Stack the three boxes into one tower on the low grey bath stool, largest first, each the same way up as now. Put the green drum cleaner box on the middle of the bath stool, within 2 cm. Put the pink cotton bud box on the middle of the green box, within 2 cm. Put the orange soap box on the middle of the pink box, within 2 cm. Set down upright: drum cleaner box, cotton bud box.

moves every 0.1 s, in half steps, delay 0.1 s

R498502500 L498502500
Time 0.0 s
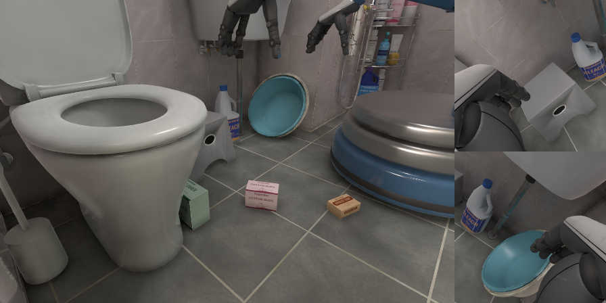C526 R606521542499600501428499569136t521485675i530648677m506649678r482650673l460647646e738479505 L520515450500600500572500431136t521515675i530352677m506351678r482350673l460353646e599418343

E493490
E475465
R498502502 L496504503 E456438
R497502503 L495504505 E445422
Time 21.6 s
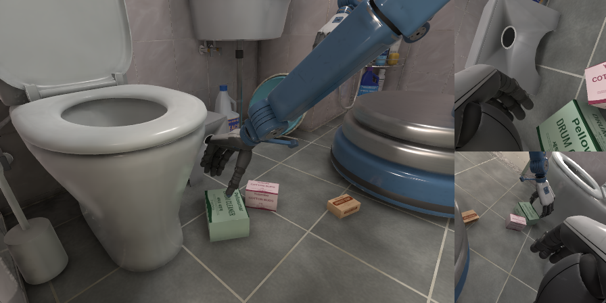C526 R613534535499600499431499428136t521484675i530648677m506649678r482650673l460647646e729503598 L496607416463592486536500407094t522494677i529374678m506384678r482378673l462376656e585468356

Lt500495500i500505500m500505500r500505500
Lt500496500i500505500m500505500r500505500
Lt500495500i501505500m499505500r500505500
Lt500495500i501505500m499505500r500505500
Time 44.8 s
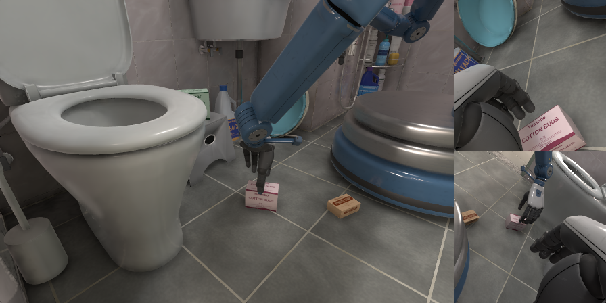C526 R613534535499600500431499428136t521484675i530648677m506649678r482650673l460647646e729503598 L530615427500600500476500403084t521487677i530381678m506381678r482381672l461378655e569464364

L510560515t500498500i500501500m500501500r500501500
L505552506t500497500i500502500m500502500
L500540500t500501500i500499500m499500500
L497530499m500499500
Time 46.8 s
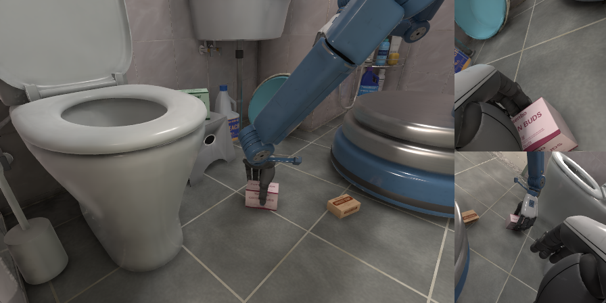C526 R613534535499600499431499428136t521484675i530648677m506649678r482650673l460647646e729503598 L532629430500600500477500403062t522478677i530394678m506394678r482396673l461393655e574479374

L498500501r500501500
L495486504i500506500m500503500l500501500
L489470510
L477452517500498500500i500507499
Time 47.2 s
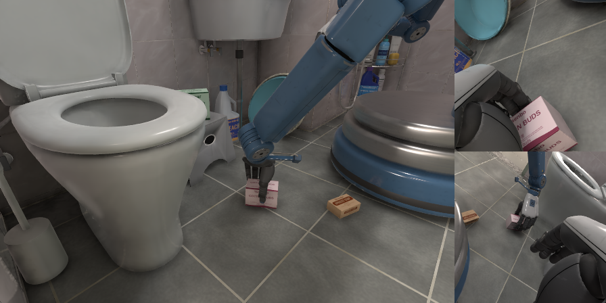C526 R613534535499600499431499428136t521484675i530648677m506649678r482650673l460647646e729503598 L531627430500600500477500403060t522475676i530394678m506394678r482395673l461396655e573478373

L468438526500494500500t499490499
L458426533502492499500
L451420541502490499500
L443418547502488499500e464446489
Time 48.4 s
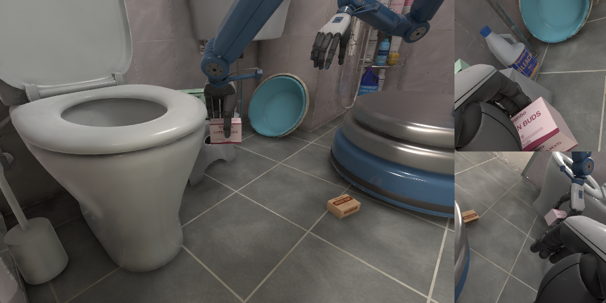C526 R613534535499600500431499428136t521484675i530648677m506649678r482650673l460647646e729503598 L498576458500600500500500400060t522476677i530395678m506395678r482396673l461396655e551445369

L439422549502488499500
L443424552503488501500
L443424552501488502500
L441424553500488500500
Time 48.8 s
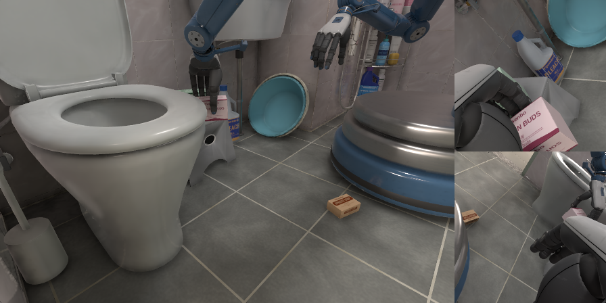C526 R613534535499600500431499428136t521484675i530648677m506649678r482650673l460647646e729503598 L486559469500600500509500400060t522476677i530395678m506395678r482396673l461396655e546439371

L439426558500488500500
L441432562501490502500
L442438563501490502500
L448450563500492500500
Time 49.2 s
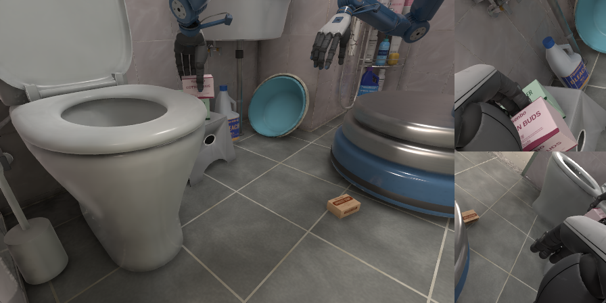C526 R613534535499600500431499428136t521484675i530648677m506649678r482650673l460647646e729503598 L473542482500600500518500402060t522476677i530395678m506395678r482396673l461396655e541438377

L455462559501494502500
L465478552501496502500
L476492543
L487500524
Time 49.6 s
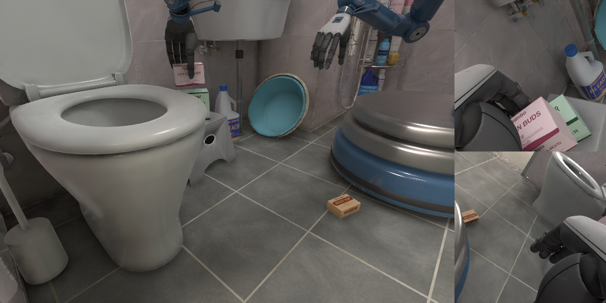C526 R613534535499600500431499428136t521484675i530648677m506649678r482650673l460647646e729503598 L464535494501600500522500402060t522476677i530395678m506395678r482396673l461396655e536442386

hold
L497502499
hold
hold
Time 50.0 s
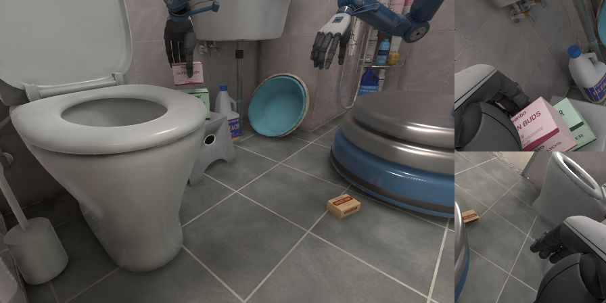C526 R613534535499600499431499428136t521484675i530648677m506649678r482650673l460647646e729503598 L463535496500600500522500402060t522476677i530395678m506395678r482396673l461396655e536443389

hold
L493508519
L489514536500504500500
L488524548500506500500r500503499
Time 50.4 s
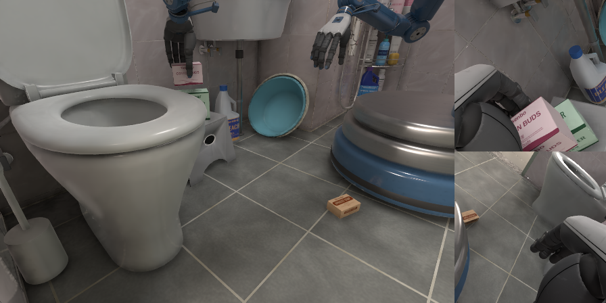C526 R613534535499600500431499428136t521484675i530648677m506649678r482650673l460647646e729503598 L462535499500600500521500402060t522476677i530395678m506395678r482396673l461396655e535444390

L487532546500506500500
L490536536
L492536521
L495528509
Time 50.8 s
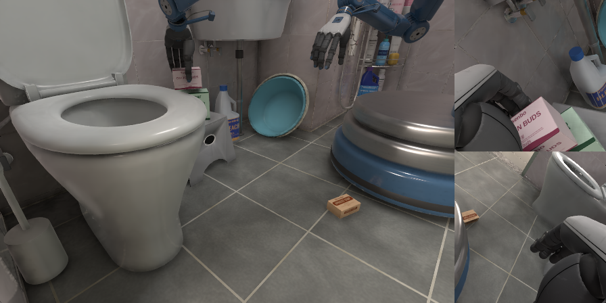C526 R613534535499600499431499427136t521484675i530648677m506649678r482650673l460647646e729503598 L460542507501600500518500402060t522476677i530395678m506395678r482396673l461396655e533451401

L497518504
L498510501
hold
hold
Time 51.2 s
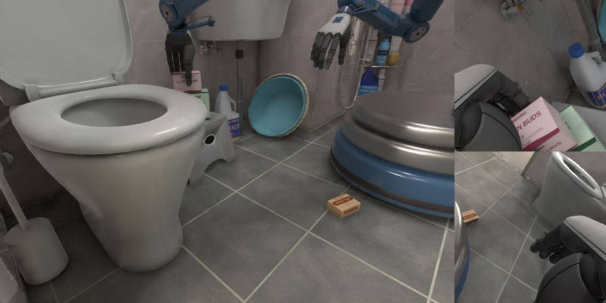C526 R613534535499600499431499428136t521484675i530648677m506649678r482650673l460647646e729503598 L460545508500600500518500402060t522476677i530395678m506395678r482396673l461396655e533454403

hold
hold
hold
L499504498
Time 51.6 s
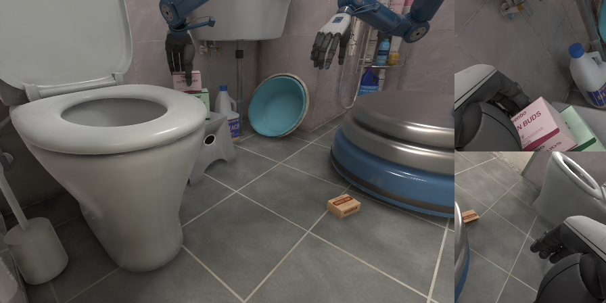C526 R613534535499600499431499428136t521484675i530648677m506649678r482650673l460647646e729503598 L460545508500600500518500402060t522476677i530395678m506395678r482396673l461396655e533454403

hold
L499502498
L499502498
hold
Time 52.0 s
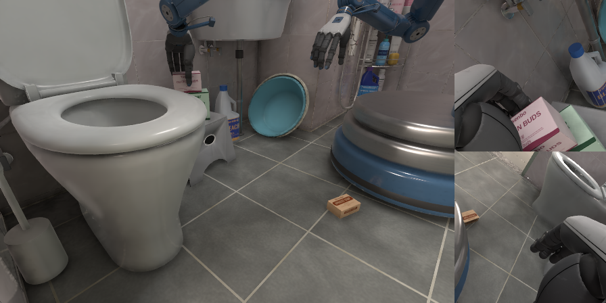C526 R613534535499600499431499428136t521484675i530648677m506649678r482650673l460647646e729503598 L460545508500600500518500402060t522476677i530395678m506395678r482396673l461396655e533454403

hold
Lt500495500i500502500m500501500r500501500
Lt500501500i500501500m500501500r500501500
Li500499500m500499500r500499500l500499500
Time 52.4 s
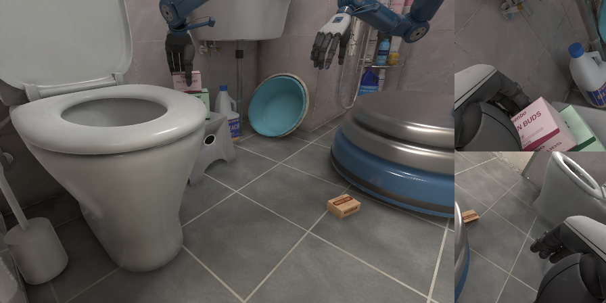C526 R613534535499600499431499428136t521484675i530648677m506649678r482650673l460647646e729503598 L460545508500600500518500402061t522477677i530395678m506395678r482396673l461396655e533454403

Lr500499500
Lt500500499i500499500m500498500r500498500l500498500
Lt500501500i500499500m500498500r500498500l500498500
Lt500504500i500494500m500495500r500495500l500494500
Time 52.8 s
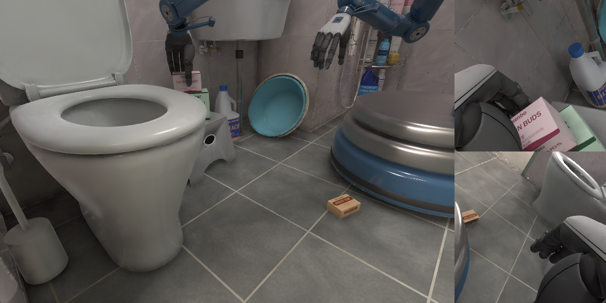C526 R613534535499600499431499428136t521484675i530648677m506649678r482650673l460647646e729503598 L460545508500600500518500402064t522478676i530393678m506393678r482394673l461395655e533454403

Lt500507500i500491500m500491500r500489500l500488500
Lt500508500i500489500m500489500r500487500l500485500
Lt500508500i500491500m500490500r500489500l501490500
Lt500504500
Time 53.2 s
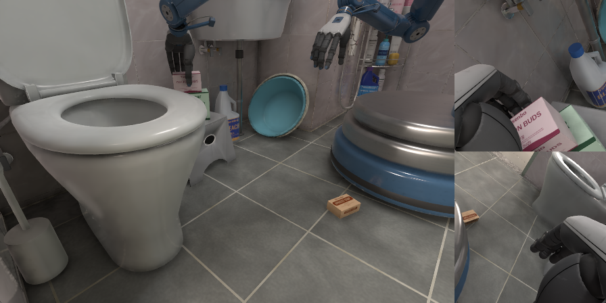C526 R613534535499600499431499428136t521484675i530648677m506649678r482650673l460647646e729503598 L460545508500600500518500402082t522486676i530382678m506382678r482382673l461380655e533454403

Ll500497500
Ll499497500
hold
L500494500l500499500
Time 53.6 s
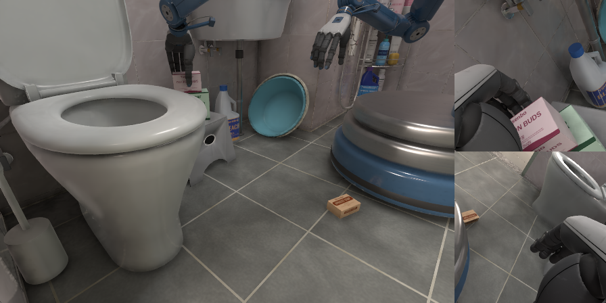C526 R613534535499600499431499428136t521484675i530648677m506649678r482650673l460647646e729503598 L460545508500600500518500402089t521489676i530379678m506378678r482378673l461375655e533454403

L504478503
L509458505
L517440503
L531430492499500498500
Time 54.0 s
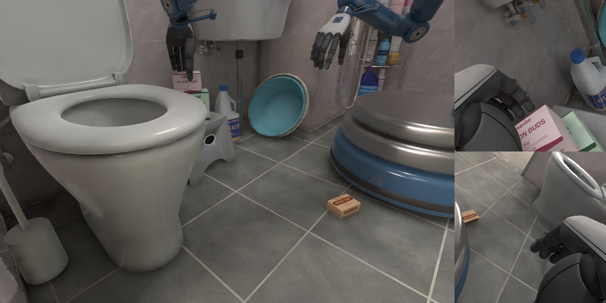C526 R613534535499600499431499428136t521484675i530648677m506649678r482650673l460647646e729503598 L462538509500600500518500402089t521489676i530379678m506378678r482378673l461374655e533451401

L555432476500498496500
L573452458502496495500
L582482443502496495500
L584508435501496493500
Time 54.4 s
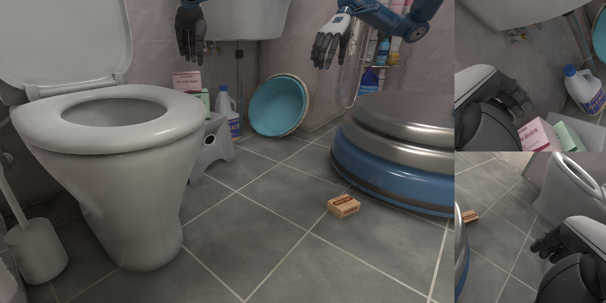C526 R613534535499600499431499428136t521484675i530648677m506649678r482650673l460647646e729503598 L475525502501600500520500402089t521489676i530379678m506378678r482378673l461374655e535440387

L584522434500496491500
L580532431500496491500
L576538428503496492500
L574544427503496492500
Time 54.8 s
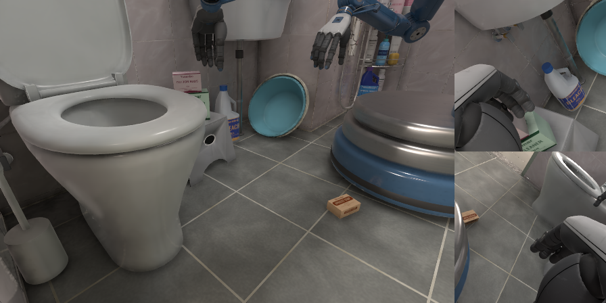C526 R613534535499600499431499428136t521484675i530648677m506649678r482650673l460647646e729503598 L493529488504600501524500403089t521489676i530379678m506378678r482378673l461375655e541426371

L571548426500496491500
L570554429498496492500
L569556431499496494500
L569560436500496496500
